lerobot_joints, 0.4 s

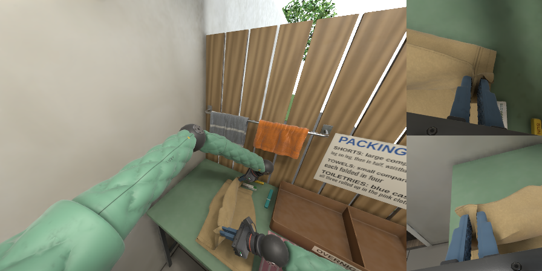R joints 35 50 -76 131 -150 26 16, 509 16 157, 31 85 -43, 94 -35 0, 10. L joints 90 -2 -126 66 -101 86 -38, 885 -59 128, 21 58 -79, 94 -35 -1, 10. Torso joints 830. Base. Camera 154 17 819, 86 22 -46, 25 -97 -1
{"right_j1.pos": 35.4, "right_j2.pos": 50.3, "right_j3.pos": -75.8, "right_j4.pos": 131.3, "right_j5.pos": -149.6, "right_j6.pos": 26.1, "right_j7.pos": 16.2, "right_grip.pos": 9, "left_j1.pos": 90.0, "left_j2.pos": -2.1, "left_j3.pos": -125.5, "left_j4.pos": 66.2, "left_j5.pos": -100.8, "left_j6.pos": 86.4, "left_j7.pos": -37.9, "left_grip.pos": 9, "t1.pos": 830.1, "forward.pos": 0.0, "left.pos": 0.0, "turn_left.pos": 0.0}

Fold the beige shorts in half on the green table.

{"right_j1.pos": 31.2, "right_j2.pos": 54.6, "right_j3.pos": -75.2, "right_j4.pos": 130.5, "right_j5.pos": -147.2, "right_j6.pos": 22.5, "right_j7.pos": 10.5, "right_grip.pos": 4, "left_j1.pos": 87.8, "left_j2.pos": -3.4, "left_j3.pos": -124.5, "left_j4.pos": 64.3, "left_j5.pos": -100.6, "left_j6.pos": 84.4, "left_j7.pos": -37.9, "left_grip.pos": 5, "t1.pos": 830.6, "forward.pos": 0.0, "left.pos": 0.0, "turn_left.pos": 0.0}
